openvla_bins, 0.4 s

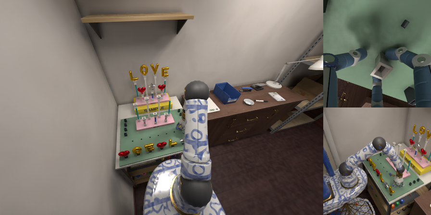R 179 190 914, 0 71 70, -24 -69 69, 35, tips 0 -27 145, 21 12 144, -21 12 145. Base. Head -14 45. Camera 814, 0 -71 -71

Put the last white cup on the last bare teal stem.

128 130 130 128 128 128 83 128 124 130 134 131 130 122 131 130 128 128 128 128 128
